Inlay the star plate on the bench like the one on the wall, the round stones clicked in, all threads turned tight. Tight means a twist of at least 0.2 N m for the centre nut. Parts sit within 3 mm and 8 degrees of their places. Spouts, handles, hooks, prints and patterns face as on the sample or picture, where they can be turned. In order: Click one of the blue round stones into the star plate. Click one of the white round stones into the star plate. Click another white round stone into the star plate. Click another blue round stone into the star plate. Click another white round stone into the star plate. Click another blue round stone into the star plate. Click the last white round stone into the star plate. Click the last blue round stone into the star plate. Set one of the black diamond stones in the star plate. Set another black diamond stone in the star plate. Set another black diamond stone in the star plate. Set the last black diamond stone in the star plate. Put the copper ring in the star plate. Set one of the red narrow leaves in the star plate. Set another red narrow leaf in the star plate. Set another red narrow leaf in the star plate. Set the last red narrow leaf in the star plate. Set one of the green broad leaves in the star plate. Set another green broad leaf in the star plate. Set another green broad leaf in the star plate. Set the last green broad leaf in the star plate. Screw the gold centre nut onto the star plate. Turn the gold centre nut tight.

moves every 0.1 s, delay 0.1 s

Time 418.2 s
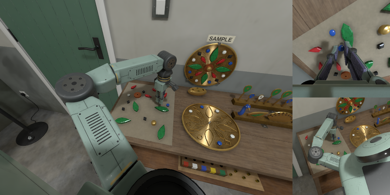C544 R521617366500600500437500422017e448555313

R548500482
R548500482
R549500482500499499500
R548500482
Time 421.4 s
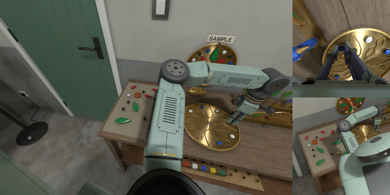C544 R610621334500600500439500420017e519555332

R500505500
R500505500
R500504500
R500504500
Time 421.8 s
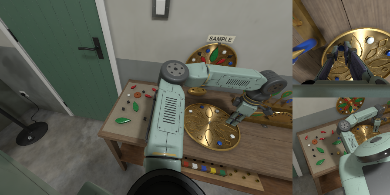C544 R610623334500600500439500420017e519556332

R500505500
R500507500
R500509500
R500511500
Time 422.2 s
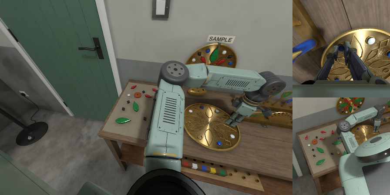C544 R610624334500600500439500420017e520557333

R500511500
hold
hold
R500507500
R500504500
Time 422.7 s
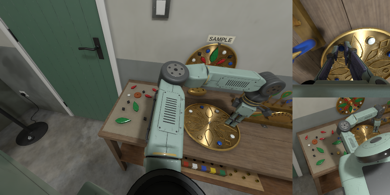C544 R610624334500600500439500420017e520557333

R500501500
R500499500
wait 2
R500498500500499500510
R500498500500499500507
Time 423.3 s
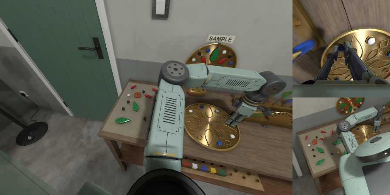C544 R610624334500600500439500420017e520556332

hold
R500500500
R500500500
R500498500
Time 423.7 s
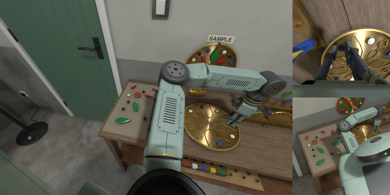C544 R610623334500600500440500420024e520556332

R500495500
R500493500
R497492501
R491492504
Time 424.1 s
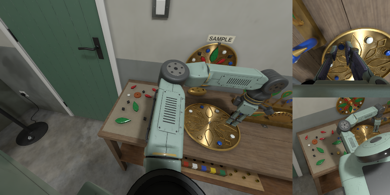C544 R609621334500600500440500420024e519555332

R481494507500500500506
R472495511
R462496515
R455498517500499500500
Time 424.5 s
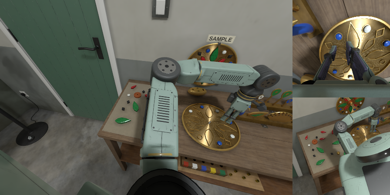C544 R601619337500600500440500420030e512554333

R451500518
R450500519
R449500520500499501500
R448500520
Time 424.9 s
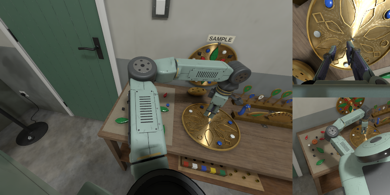C544 R578618346500600500441501419030e488553331

R448500520499498501500
R449500520
R451500519500499500500
R450501519
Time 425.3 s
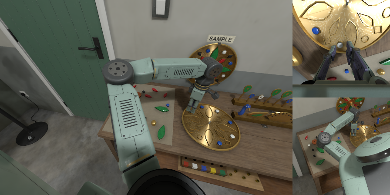C544 R556618354500600500443500418030e470553326

R449501519500499501500
R449500519
R450500519500499500500
R450500519500499500500
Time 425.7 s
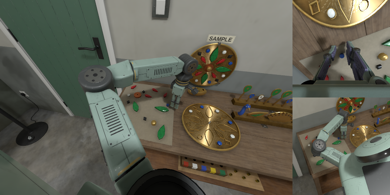C544 R538618361500600500443500418030e459554320

R449500520
R450500520500499501500
R449500520500498501500
R449500519
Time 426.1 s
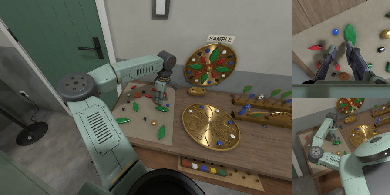C544 R517618369500600500445500417030e447556313

R449500519
R450500519500499500500
R449501520
R449501519
